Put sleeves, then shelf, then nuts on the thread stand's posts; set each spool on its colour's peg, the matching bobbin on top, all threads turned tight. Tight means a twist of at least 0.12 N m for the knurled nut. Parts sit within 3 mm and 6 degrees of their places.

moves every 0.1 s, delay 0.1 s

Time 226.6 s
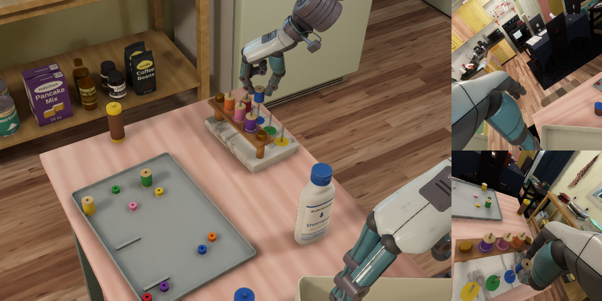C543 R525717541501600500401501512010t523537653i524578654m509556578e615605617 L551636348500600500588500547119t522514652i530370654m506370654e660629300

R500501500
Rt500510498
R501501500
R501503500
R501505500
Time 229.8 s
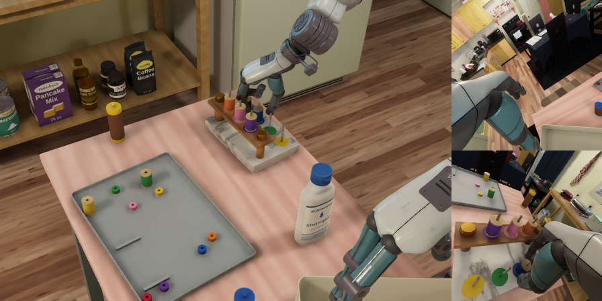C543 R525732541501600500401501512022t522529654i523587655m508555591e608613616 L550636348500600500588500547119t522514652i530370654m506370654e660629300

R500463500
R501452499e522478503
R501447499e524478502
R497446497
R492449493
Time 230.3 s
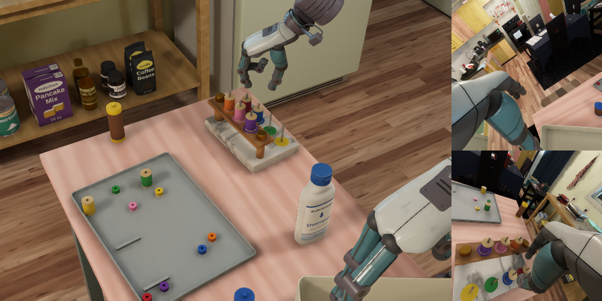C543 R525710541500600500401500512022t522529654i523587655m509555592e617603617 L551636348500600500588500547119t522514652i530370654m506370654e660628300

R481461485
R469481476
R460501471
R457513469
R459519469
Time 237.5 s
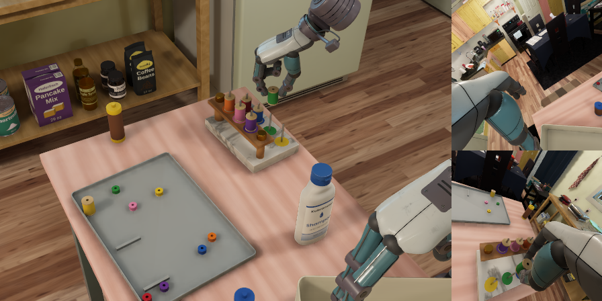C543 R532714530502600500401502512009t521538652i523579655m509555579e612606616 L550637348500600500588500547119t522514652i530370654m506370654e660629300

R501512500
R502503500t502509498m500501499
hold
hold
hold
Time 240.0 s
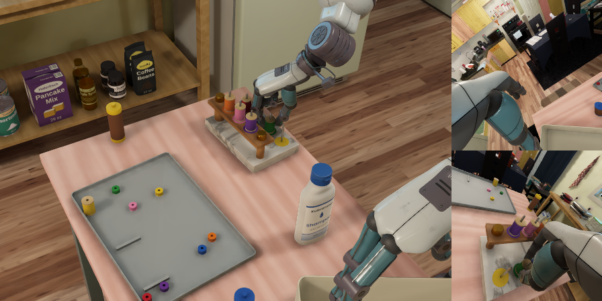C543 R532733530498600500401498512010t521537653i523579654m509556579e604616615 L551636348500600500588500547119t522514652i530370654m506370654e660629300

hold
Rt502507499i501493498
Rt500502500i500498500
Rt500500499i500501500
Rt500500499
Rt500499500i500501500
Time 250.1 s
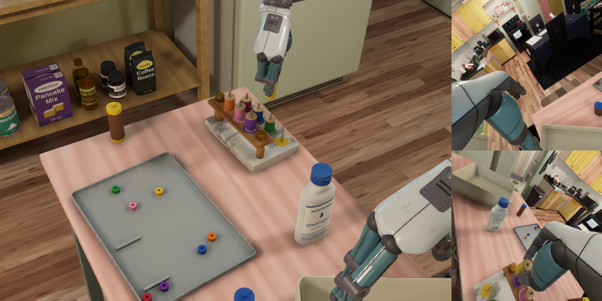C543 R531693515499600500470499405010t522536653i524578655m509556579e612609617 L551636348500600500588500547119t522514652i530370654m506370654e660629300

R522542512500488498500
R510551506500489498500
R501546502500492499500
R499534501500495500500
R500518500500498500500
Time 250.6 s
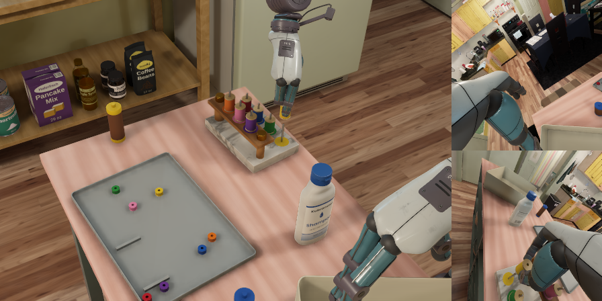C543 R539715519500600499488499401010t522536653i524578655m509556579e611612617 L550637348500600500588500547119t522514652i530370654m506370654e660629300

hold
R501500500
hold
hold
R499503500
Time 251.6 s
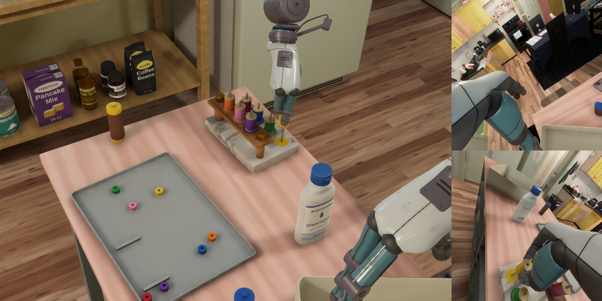C543 R539721519500600499488499401010t522536653i524578655m509556579e609614617 L551636348500600500588500547119t522514652i530370654m506370654e660629300

R500527500
R499525500
R500519500
R501511500
R501505500
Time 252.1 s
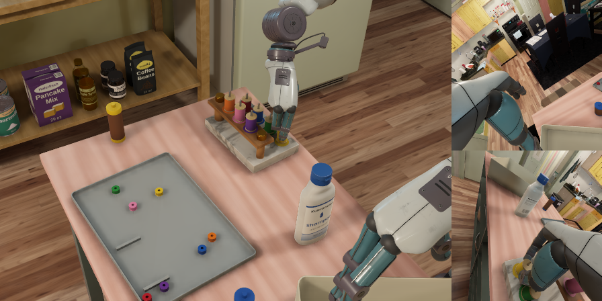C543 R539732519500600499488499401010t522536653i524578655m509556579e605618616 L550636348500600500588500547119t522514652i530370654m506370654e660629300

hold
R500500500
hold
Rt501508498i500492498
Rt500503500i500497500
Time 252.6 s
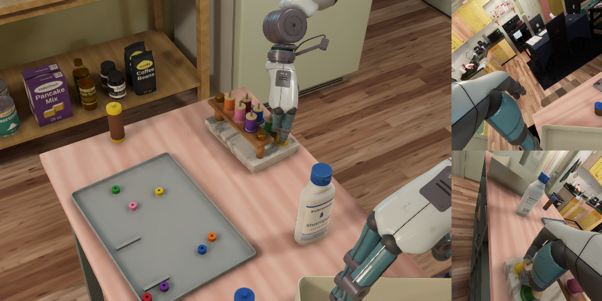C543 R539733519500600499488499401010t522536653i524578655m509556579e605618616 L550636348500600500588500547119t522514652i530370654m506370654e660629300

Rt500499500i500501500
hold
Rt500499500
Rt500499500i500501500
Rt500497500i500503500
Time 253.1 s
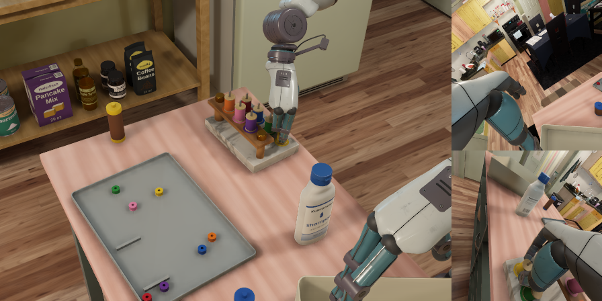C543 R539733519500600499488499401013t522534653i524580655m509556579e605618616 L551636348500600500588500547119t522514652i530370654m506370654e660629300

Rt500497500i500504500
Rm500499503
Ri499502500m500499507
R500499500m500500507
R500493500i499501500m500500508
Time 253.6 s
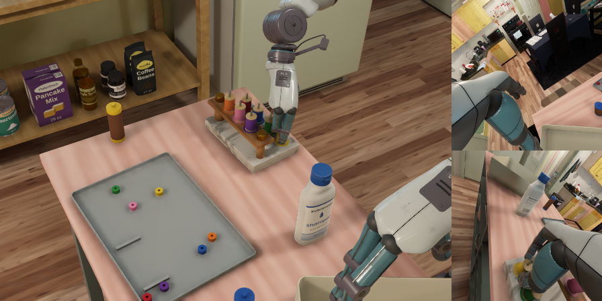C543 R539733519500600499488499401017t521531653i523584655m509555584e605618616 L551636348500600500588500547119t522514652i530370654m506370654e660629300

R499484500m500500503
R496470498m500500503
R492459495m500500503
R482456489m500499504
R473459484m500500503
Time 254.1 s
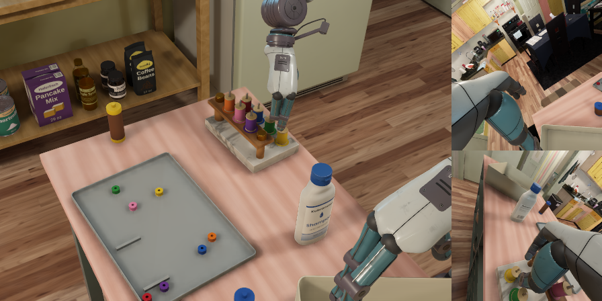C543 R535716517500600499488499401018t521531653i523585655m509554591e607615616 L551636348500600500588500547119t522514652i530370654m506370654e660629300

R467462482
R466463481
R467464481
R470466483
R478474487
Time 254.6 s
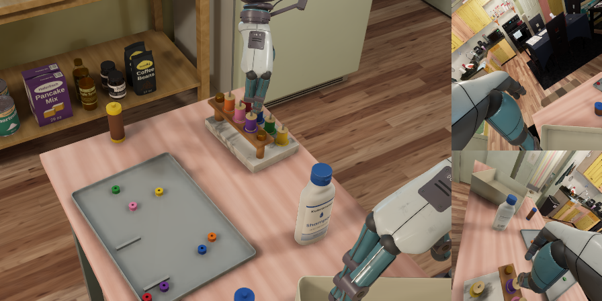C543 R520699508500600499488499401018t521531653i523585655m509554593e599622614 L550636348500600500588500547119t522514652i530370654m506370654e660629300

R486483491
R493493496
R498498499
hold
hold
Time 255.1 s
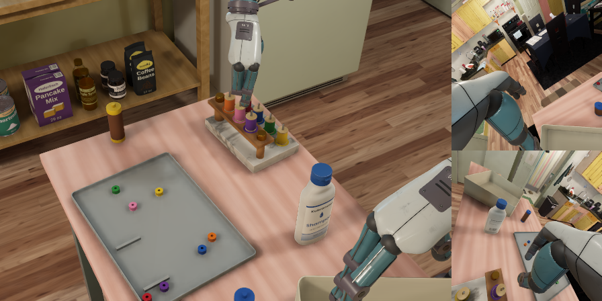C543 R515693505500600499488499401018t521531653i523585655m509554593e594627611 L550636348500600500588500547119t522514652i530370654m506370654e660629300

hold
Rt500495501i500507501
Rt500482503i499521502
Rt500468502i499535500
Rt500466499i499535497
Rt500473496i500523496
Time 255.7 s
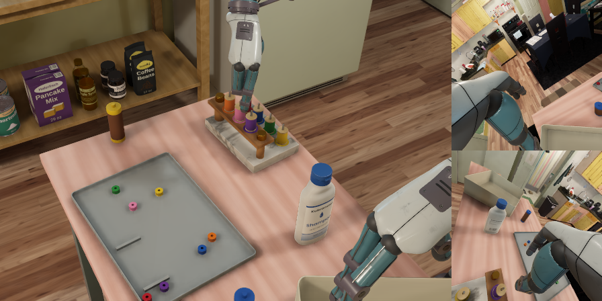C543 R515693505500600499488499401047t521513656i521607657m509554593e594627611 L551636348500600500588500547119t522514652i530370654m506370654e660629300

hold
hold
hold
hold
hold
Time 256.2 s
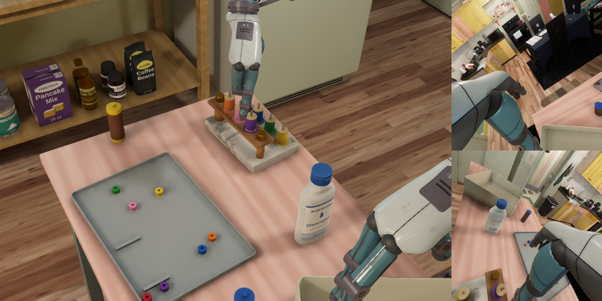C543 R515693505500600499488499401084t521486652i522628653m509554593e594627611 L551636348500600500588500547119t522514652i530370654m506370654e660629300

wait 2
R499500500
R496502499
R491505498499500500500
R483509496498501499500
R475513494498502499500
R469517491498502499500
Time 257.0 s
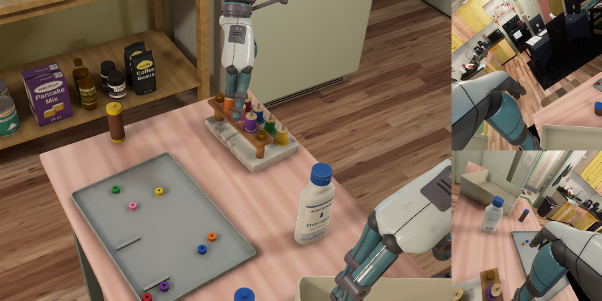C543 R508696503501600497487497401084t521486652i522628653m509554593e589632609 L551636348500600500588500547119t522514652i530370654m506370654e660629300

R465519488e472521482
R461520485499501500500e469519478
R455521480e463518472
R453523476e460518467
R457520477501500500500e464512468
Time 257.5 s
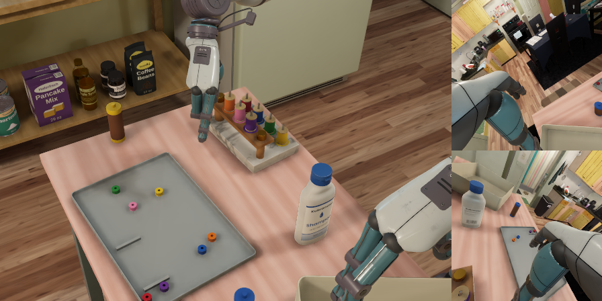C543 R489706495502600495486496401084t521486652i522628653m509554593e573642596 L551636348500600500588500547119t522514652i530370654m506370654e660629300

R463515479502500501500e469507470
R468512481503500502500e473506472
R472506483e477501475
R478505486502500502500e481499479
R484504490502500502500e487499485
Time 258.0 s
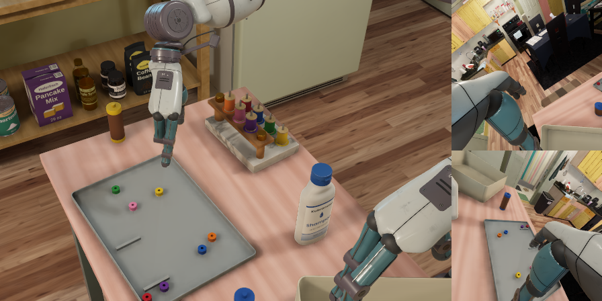C543 R472712485501600499486499401084t521486652i522628653m509554593e559644582 L551636348500600500588500547119t522514652i530370654m506370654e660629300

R491502494e493499492
R496500498
hold
hold
hold
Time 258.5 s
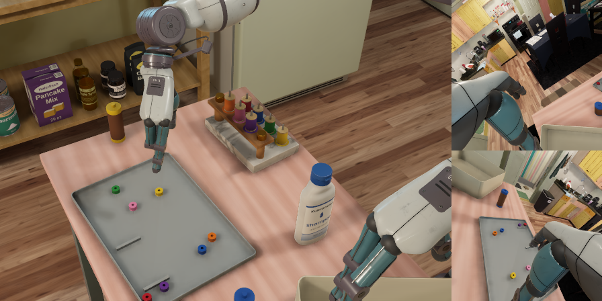C543 R470712484500600500486500401084t521486652i522628653m509554593e557644580 L551636348500600500588500547119t522514652i530370654m506370654e660629300

hold
hold
hold
hold
hold
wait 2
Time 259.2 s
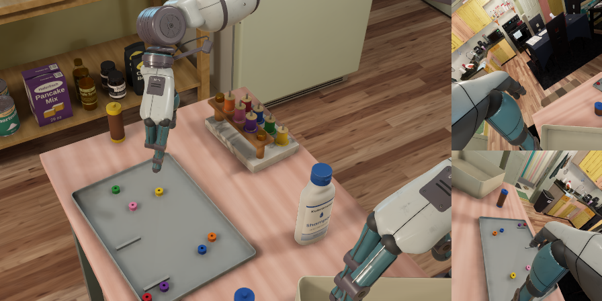C543 R470712484500600500486500401084t521486652i522628653m509554593e557644580 L551636348500600500588500547119t522514652i530370654m506370654e660629300

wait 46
R499506499500499500500t500507502i500497501
R497515497t500510501i500494501
R494529495t500513501i500491501
R491539494500499500500t500511500i500490500
R490545493t500510500i500491500
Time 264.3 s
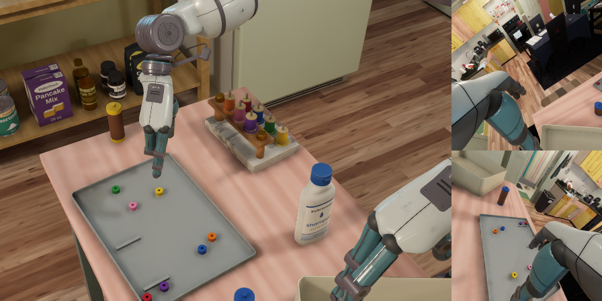C543 R468720482500600500487500401068t521499653i522619655m509554593e555649576 L551636348500600500588500547119t522514652i530370654m506370654e660629300

R491544493500499501500t500510500i500490500e491516483
R493533495500499501500t500510499i499490500e493511487
R496520497t501510493i500489494
R498510499t502511486i501490488
Rt502509483i503491484
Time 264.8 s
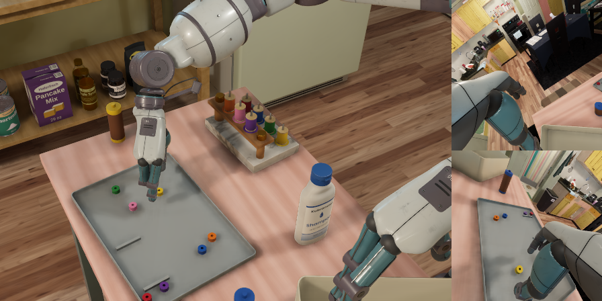C543 R465738479500600500489500401042t522515649i522601651m509554593e552655570 L550637348500600500588500547119t522514652i530370654m506370654e660629300

Rt502506487i503492486
Rt501506493i502491492
Rt500507497i501491497
Ri500497500
Rt500506500i501496500
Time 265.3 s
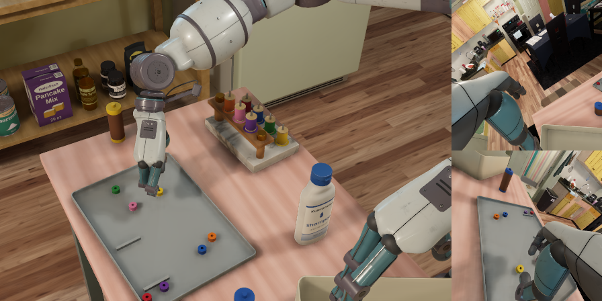C543 R465738479500600500489500401022t524527633i525586635m509554593e552655570 L551636348500600500588500547119t522514652i530370654m506370654e660629300

Rt500497501i500499500
Rt501500499i501495499m500500497
Rt500500499i500499500m500500501
Rt500504499m500500501
Rt499500500i500500501
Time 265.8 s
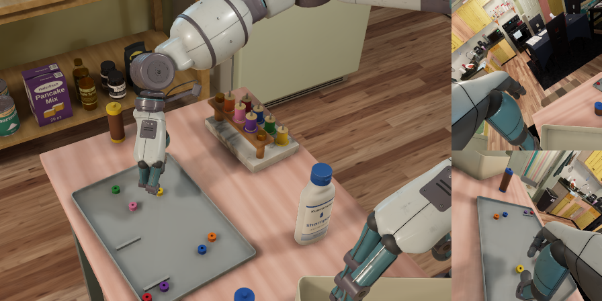C543 R465738479500600500489500401019t525529633i526582635m509554591e552655570 L551636348500600500588500547119t522514652i530370654m506370654e660629300

R500502500t500502500i500497499m500500498
R501504500i499500500m499500500
R501505500t500501500i500500499m500500501
R500508500t500501501i500502501m500500501
R500517500
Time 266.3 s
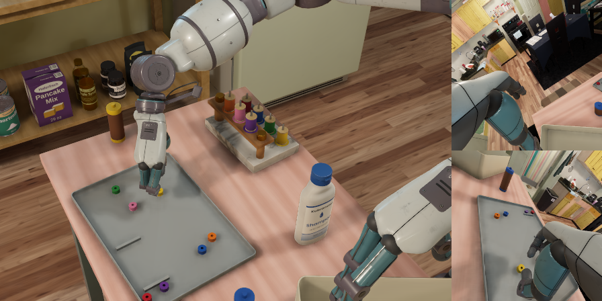C543 R465740479500600500489499401016t524532633i526582635m508554593e552656570 L551636348500600500588500547119t522514652i530370654m506370654e660629300

R500523500t500501500
R500520500
R499512501
R500505501
R501501500500501500500
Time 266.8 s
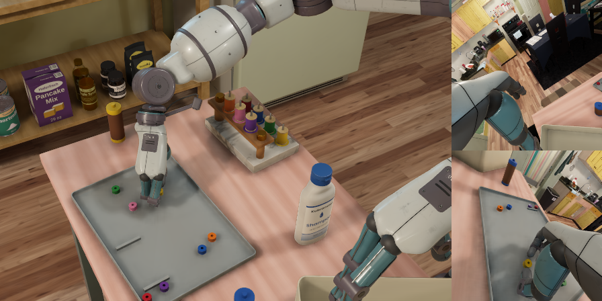C543 R465748480500600499489499401015t524533633i526583636m508554593e552659568 L550636348500600500588500547119t522514652i530370654m506370654e660629300

hold
hold
R499501500t500502500i500497500
R499502500t500505500i500495500
Ri501495500
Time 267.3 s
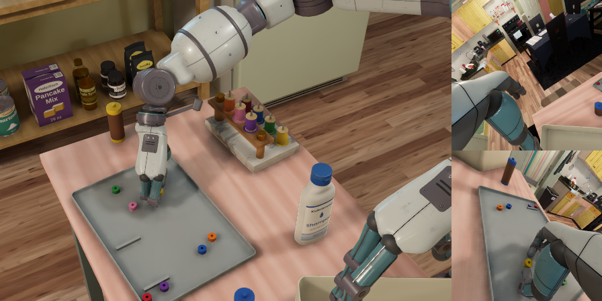C543 R465748479500600499488499401012t524535633i526581635m508554593e552659568 L551636348500600500588500547119t522514652i530370654m506370654e660629300

Ri501495500
Ri501495500
Rt500501500i500495500
Rt500502500i500496500
Rt500499500i499500500
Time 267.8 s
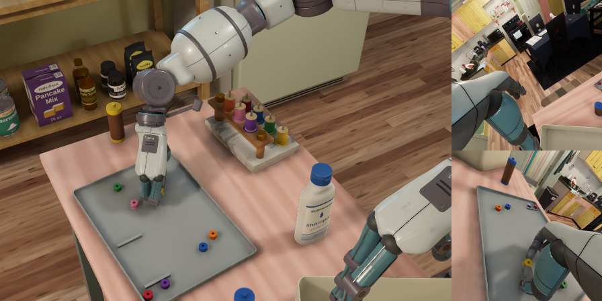C543 R465749479500600499488499401006t524538633i527574635m508554593e552659568 L551636348500600500588500547119t522514652i530370654m506370654e660629300

Rt500501499i500499499m500500496
R500500501
R500496500t500504498i500497499m500500496
R500488500t500504499m500500496
R500474500m500500496e501486506
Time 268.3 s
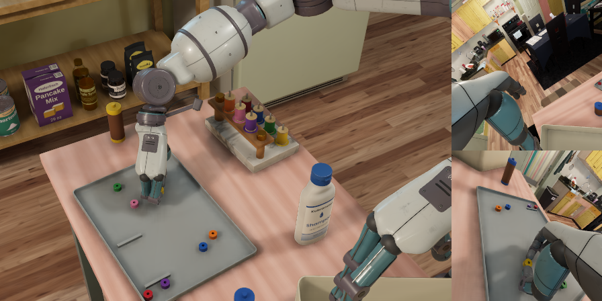C543 R465748479500600499488499401005t524538632i527574635m508555588e552659568 L550636348500600500588500547119t522514652i530370654m506370654e660629300

R502461501i501497499m500500496e502480510
R508451503m500500496e507477517
R517451508500499500500m500500496e513479524
R528458515e520480532
R539468521500498500500e527481537
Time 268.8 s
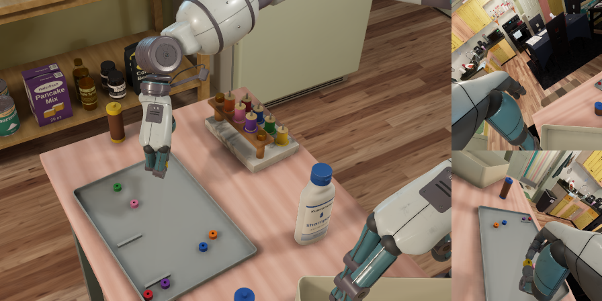C543 R469726482499600500488500401005t524539633i527573635m509555582e555650575 L550636348500600500588500547119t522514652i530370654m506370654e660629300

R546477524
R548480525
R550484526500499498500
R550484526500498498500
R549484525499498499500
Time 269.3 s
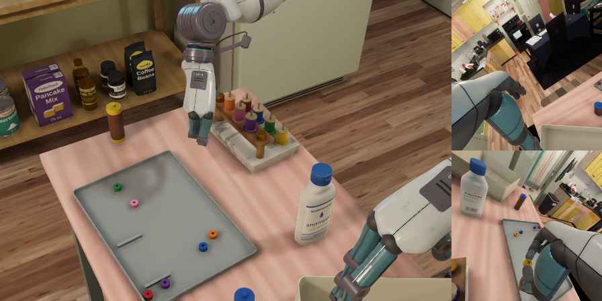C543 R496714496499600500491500400004t524539633i527573635m509555581e576639599 L551636348500600500588500547119t522514652i530370654m506370654e660629300

R549484525499498499500
R549484525
R550484526500498499500
R550485526e547484524
R549489525500498498500e546485521
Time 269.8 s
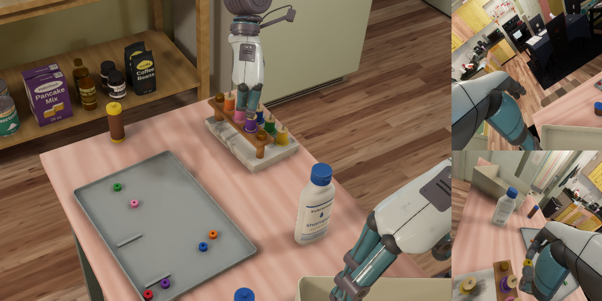C543 R522705510498600500494499400004t524539633i527573635m509555581e599630614 L551636348500600500588500547119t522514652i530370654m506370654e660629300

R546505524e541488516
R539521521500499499500
R526540515500498499500
R512546507
R502541502
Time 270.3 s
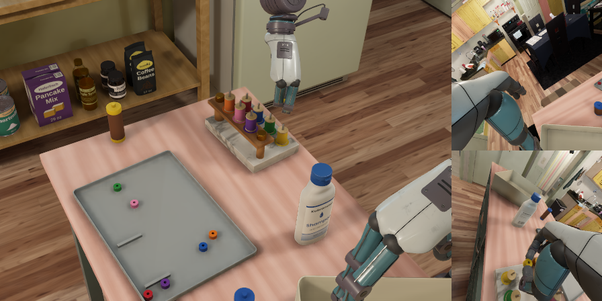C543 R538715519499600499496499400004t524539633i527573635m509555581e613625620 L551636348500600500588500547119t522514652i530370654m506370654e660629300

R499528500
R500512500
R501503500
Rt502503499m500501500
hold
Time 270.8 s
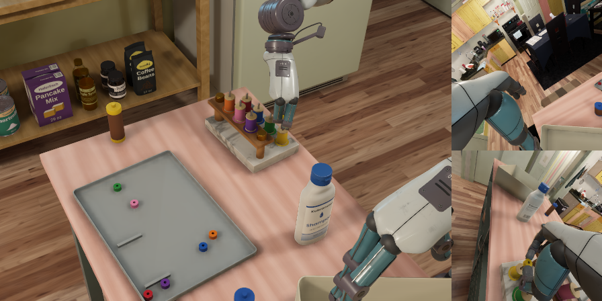C543 R538725519500600499496499400004t524539633i527573635m509555581e610626618 L551636348500600500588500547119t522514652i530370654m506370654e660628300

hold
R499503499
R499505499
R500506500
R500506501
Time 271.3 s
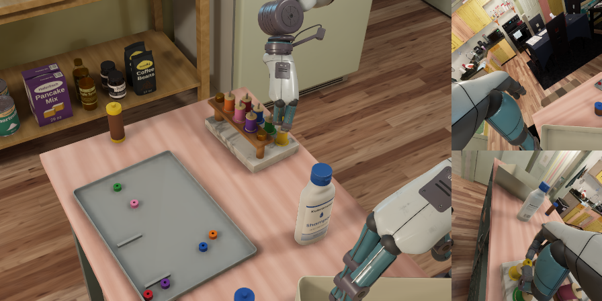C543 R538727519500600499496499400005t525539633i527573635m509555581e609627618 L550636348500600500588500547119t522514652i530370654m506370654e660629300

R500509501499500500500
R500512500
R500512500
R500509500
R500505500
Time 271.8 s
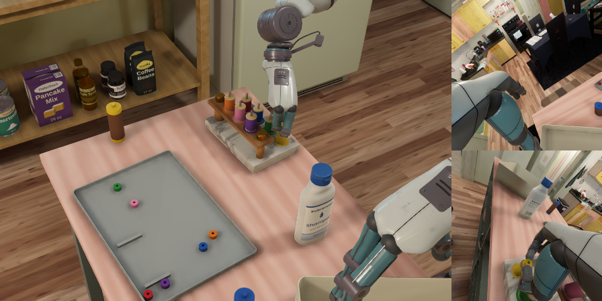C543 R538732519500600499496499400005t525539633i527573635m509555581e607627617 L550636348500600500588500547119t522514652i530370654m506370654e660629300

hold
hold
Rt500502500i500498500
Rt501500500i500499500
Rt500499500i500501500
hold
